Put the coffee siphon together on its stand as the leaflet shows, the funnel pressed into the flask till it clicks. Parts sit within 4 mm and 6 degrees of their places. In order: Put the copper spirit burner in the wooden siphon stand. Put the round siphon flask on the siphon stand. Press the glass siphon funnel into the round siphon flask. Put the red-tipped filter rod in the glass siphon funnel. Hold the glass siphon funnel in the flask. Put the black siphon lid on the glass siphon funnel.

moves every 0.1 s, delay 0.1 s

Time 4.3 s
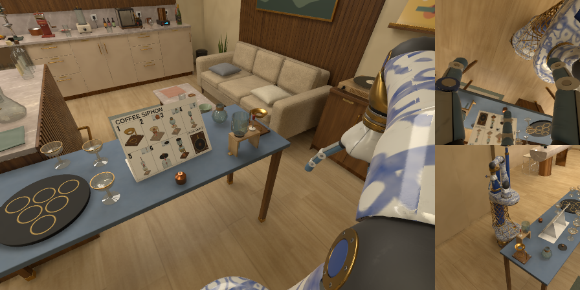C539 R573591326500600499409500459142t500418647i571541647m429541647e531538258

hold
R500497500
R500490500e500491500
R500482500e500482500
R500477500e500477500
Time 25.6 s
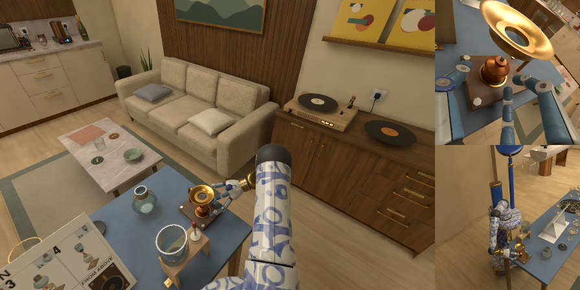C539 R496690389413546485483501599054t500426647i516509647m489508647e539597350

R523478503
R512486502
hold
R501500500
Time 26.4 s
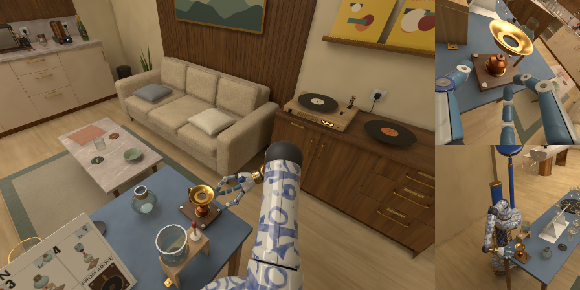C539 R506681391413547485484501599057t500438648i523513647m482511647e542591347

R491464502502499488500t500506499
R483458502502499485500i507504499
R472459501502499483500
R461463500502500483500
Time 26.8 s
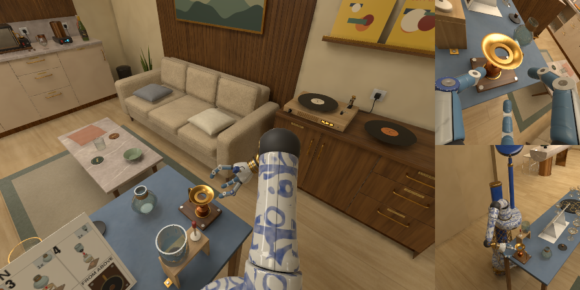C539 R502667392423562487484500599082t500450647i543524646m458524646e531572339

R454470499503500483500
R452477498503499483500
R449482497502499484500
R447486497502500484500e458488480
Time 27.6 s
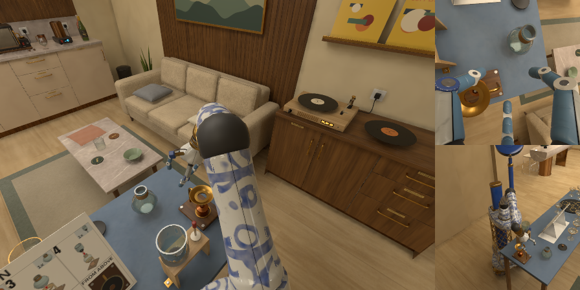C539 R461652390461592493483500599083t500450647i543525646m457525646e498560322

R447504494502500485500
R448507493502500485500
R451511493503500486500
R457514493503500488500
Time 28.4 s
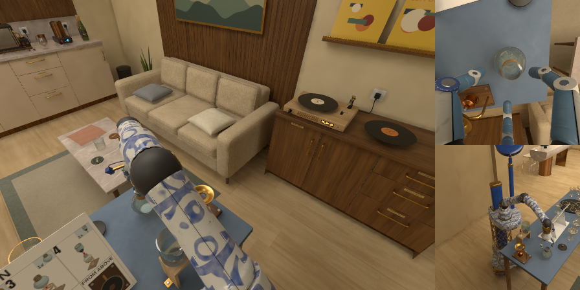C539 R426660385497600499483500599083t500450647i543525646m457525646e470579319

R494510499
hold
hold
R501499500
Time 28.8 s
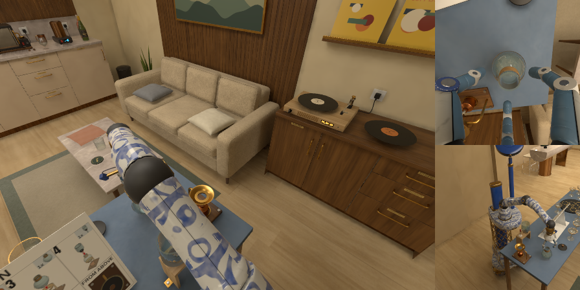C539 R424664384500600500483500599083t500450647i543525646m457525646e468582319

hold
hold
hold
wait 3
R502508504t500505500i495498500m504498500
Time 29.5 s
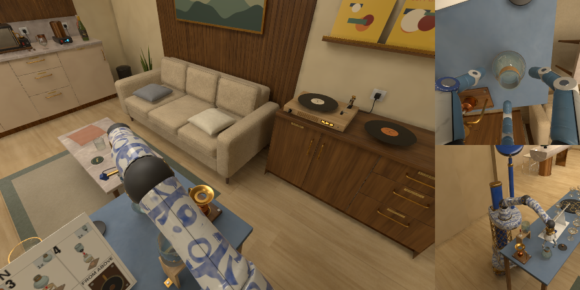C539 R424663384500600500483500599083t500450647i543525646m457525646e468581319

R504516506
R504521506t500505500i496498500m504498500
R502520504t500505500i496498500m504498500
R501518502t500506499i493496499m507496499
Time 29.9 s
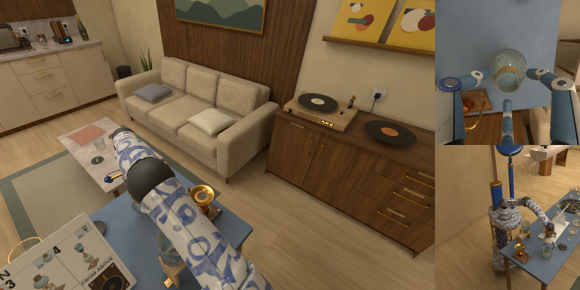C539 R425671387500600500483500599073t500456647i538523646m461522646e468585322

R501515501t500502500i499499500m501499500
R501508500t500506499i494496499m506496499
Rt500499501i502501501m499501501
hold
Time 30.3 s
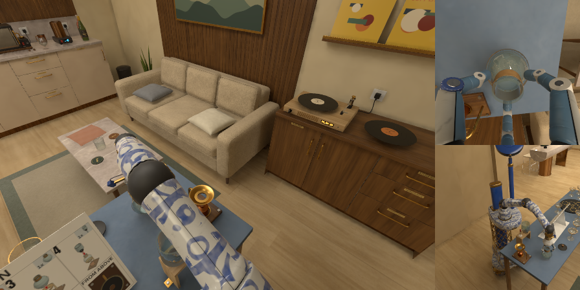C539 R425675387500600500483500599062t500461646i534519646m466519646e467587322

hold
Rt500499500
hold
Rt500504500i497498500m503498500
Rt500506500i496497500m505497500
R500500500i495497500
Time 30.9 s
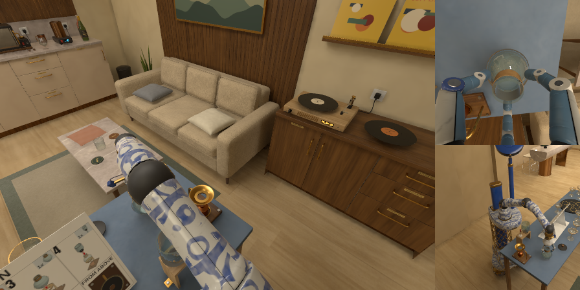C539 R425675387500600500483500599064t500460647i535520647m465520647e467587322

Rt500506500i495497500m505497500
Rt500506500i495497500m505497500
Rt500506500i495497500m505497500
Rt500506500i495497500m505497500
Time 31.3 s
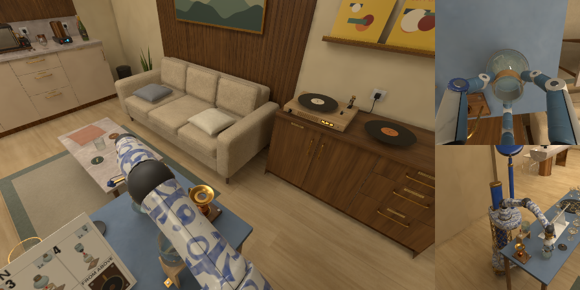C539 R425675387500600500483500599048t500469647i529516647m472516647e467587322

Rt500501500i495497500m505497500
Ri499500500m505497500
Rt500502499i498499499m501499499
Rt500512496i488493495m510494495
Rt500520493i478487490m520489490
R500498500t500525490i471483485m527485485
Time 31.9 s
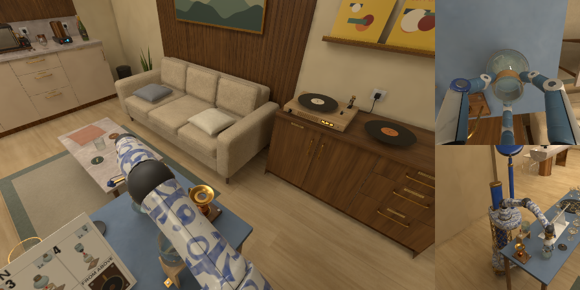C539 R425675387500600500483500599043t500470647i527516647m476514646e467587322

R501489500t500523490
R503478500
R511468500
R520461501e510475491
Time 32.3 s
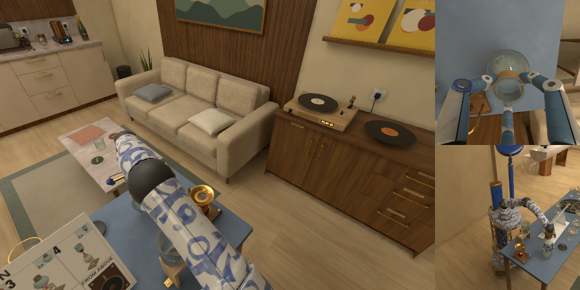C539 R426671387500600500483500599041t500472646i526516646m477514646e468585322

R531459501
R538460501
R543462502
R546464502
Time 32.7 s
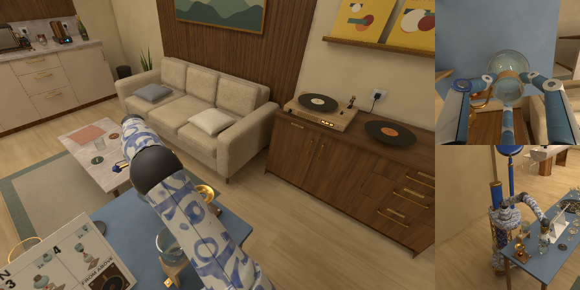C539 R437655388499600500483500599041t500472646i526516646m477514646e475572318

R547468502
R549470503
R551476503500500499500
R549482502
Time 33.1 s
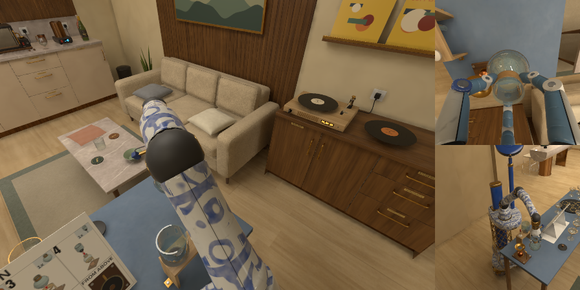C539 R460640389499600500483500599041t500472646i526516646m477514646e488558313

R543489501
R538495500
R530500500
R522501500
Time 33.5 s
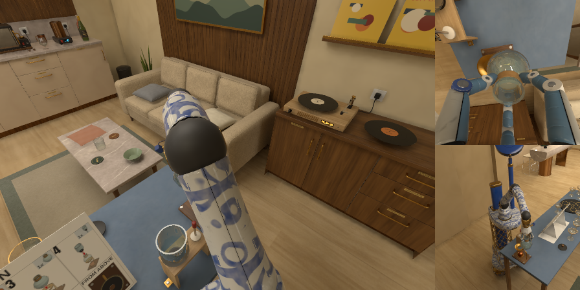C539 R477636389500600500483500599041t500472646i526516646m477514646e495554312

R512500499
hold
R500499500
hold
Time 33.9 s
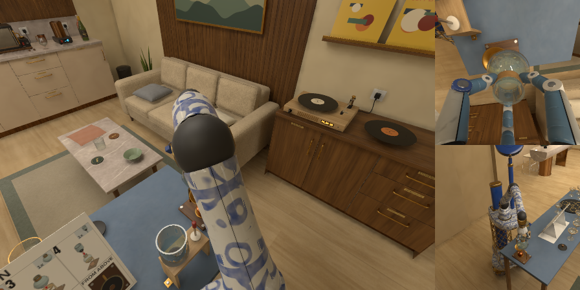C539 R482637389500600500483500599041t500472646i526516646m477514646e496553312

hold
hold
R506502491
R511505484
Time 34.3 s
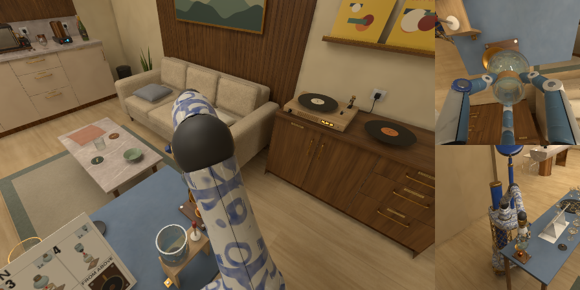C539 R483637388500600500483500599041t500472646i526516646m477514646e497553311

R513508481
R511511484i473482485
R506512490
R503511495
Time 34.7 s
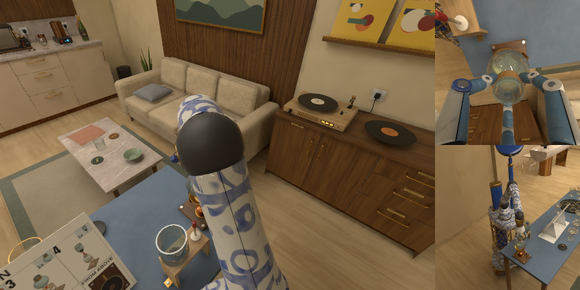C539 R487641382500600500483500599041t500472646i526516646m477514646e499550307

R501511498
R500510500
R500506500
hold
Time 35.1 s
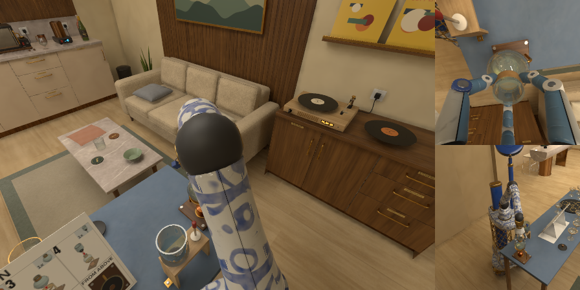C539 R487646381500600500483500599041t500472646i526515646m477514646e499550308

hold
R500499500
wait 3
R500500500500499500500t500514495i483489493m516490493
R500501501t500502499i497498499m503498499
R501501501501498500500t500499500i501500500m499500500
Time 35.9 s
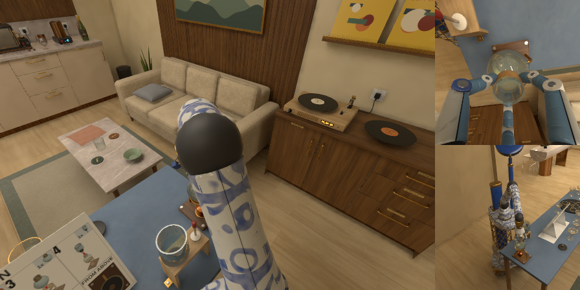C539 R487646381500600500483500598041t500472647i526516646m476515646e499550308

Rt500499500i501501500m499501500
R500501500500499500500t500499500i501501500m499501500
R500498500500499500500t500498500i501501500m498501500
R500488500500499500500t500492500i506503500m493504500
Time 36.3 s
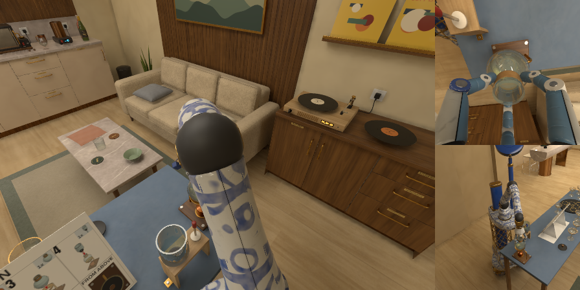C539 R487646381500600500481500598046t500469647i529517647m474516646e499550308

R500476498500500500500t500486500i510506500m488506500
R497469490500505500500t500484500i514508500m485508500
R494468479500510500500t500483500i515509500m484509500
R490471465499513499500t500483500i516509500m484509500
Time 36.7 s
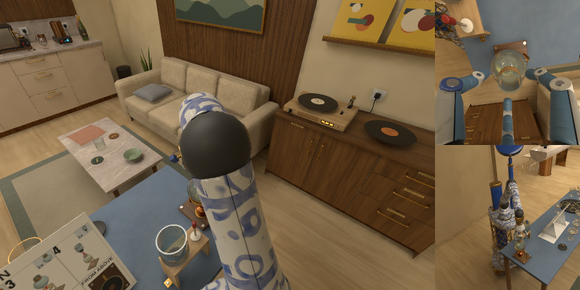C539 R486636378500600501485499599074t500454647i540523647m462522647e501547304

R488475455499515499500t500483500i516509500m484509500
R486482449499515500500i510506500
R485489445499515500500m493504500
R485496444499514500500
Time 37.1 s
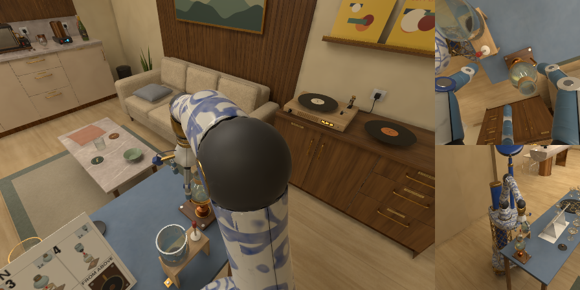C539 R481627360500600501506499600113t500435647i556533647m445532647e509540289

R485502445499513499500
R486508448499512499500
R487513453499510500500
R489517461499508500500
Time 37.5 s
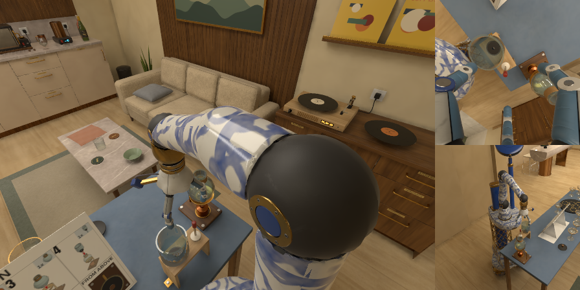C539 R475629337500600501525499597115t500435647i557533647m443533647e521537277

R491519468499507500500
R494519478499505500500
R497516487499504500500
R499510494
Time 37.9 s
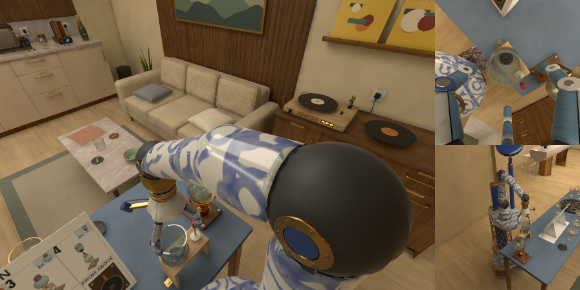C539 R472636325501600501533499594115t500435647i557533647m443533647e524537274

hold
hold
R500500500
hold
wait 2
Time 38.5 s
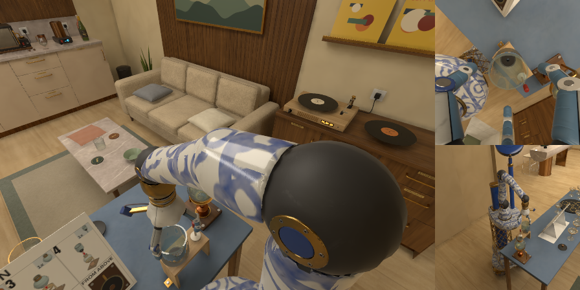C539 R472638324500600500535500594115t500435647i557533647m443533647e523537274

R498513500t500506500i497498500m503498500
R497526501
R496533501m503498500
R498531500500500501500i497498500m504498500
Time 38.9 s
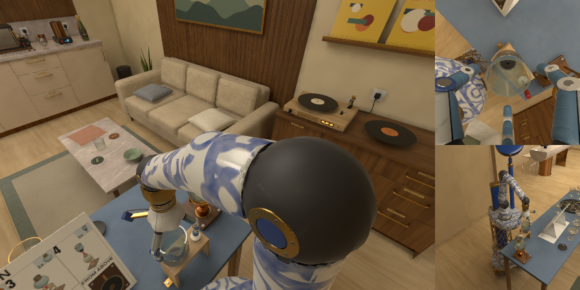C539 R471647324501600500535500594107t500440647i554532647m445531647e517537277

R499526500t500499500i497498500m504498500
R500520500t500511500i483490500m518490500
R500512500t500501500i499499500m501499500
Rt500509499i489493499m511494499
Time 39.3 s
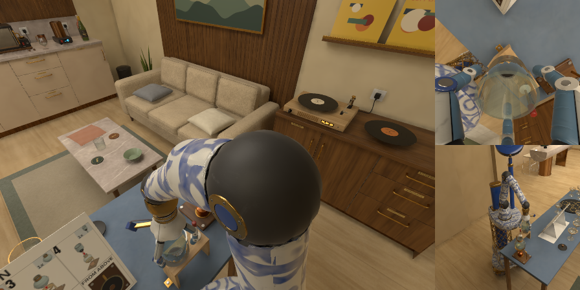C539 R470656324500600500534500594089t500445647i545526647m455526647e512538280

Rt500495499i507504499m492504499
hold
Ri508505500
Rt500497500i504502500
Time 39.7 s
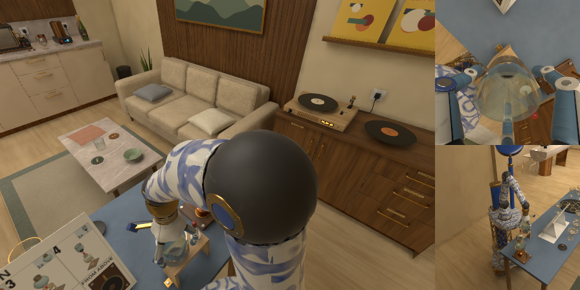C539 R470656324500600500534500594100t500442646i550529647m450529646e511538280

Rt500505500i497498500m503498500
Rt500508500m505497500
Rt500506500
Ri496498500m505497500
Ri496498500m505498500
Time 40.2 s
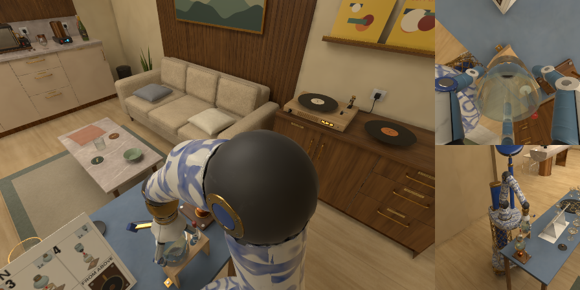C539 R470656324500600500534500594091t500448646i548528647m453527646e511538280

Ri496498500m505498500
Rt500504500i496498500m505498500
Rt500505500i496497500m504497500
Rt500505500i496497500m500499500
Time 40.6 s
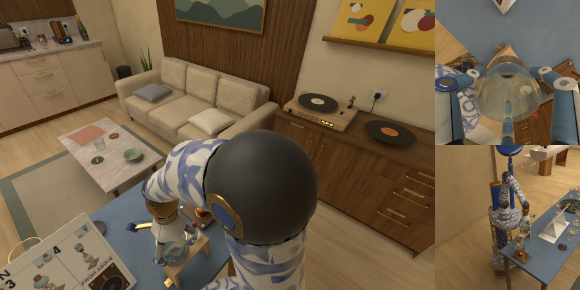C539 R470656324500600500534500594084t500449646i544525647m458525646e511538280

Rt500506500i492495499m508495499
Rt500519497i476486494m524486494
Rt500531492i462478486m538478485
R500498500t500534490i459477483m541477482
R500487500m540477483
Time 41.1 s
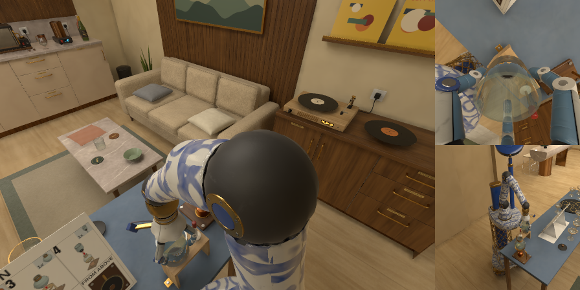C539 R470656324500600500534500594078t500452646i542524646m460523646e511538280

R500473500
R500460500t500532491
R500452501
R501449507
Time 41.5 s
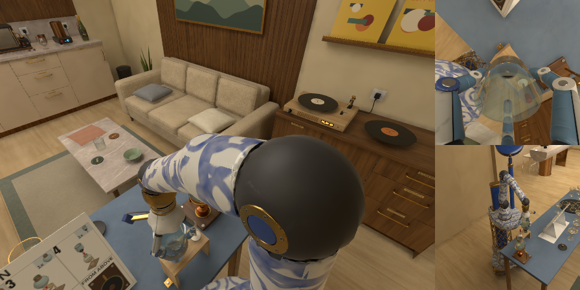C539 R470641325500600500534500594078t500453646i541524646m460524646e521537275

R502449514
R503451523500501499500
R504454530500502499500
R506456535499502500500
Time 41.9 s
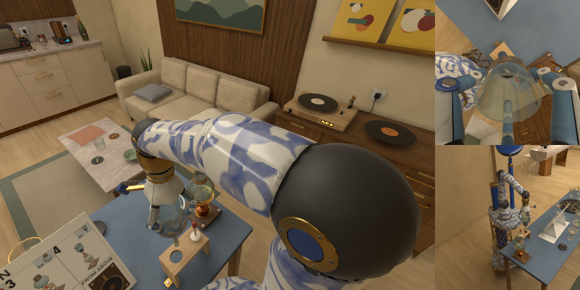C539 R471623332500600501535500594078t500453646i541524646m460524646e525537274

R509458538499502500500
R511460540500503500500
R513463541501504500500
R515466543501504499500
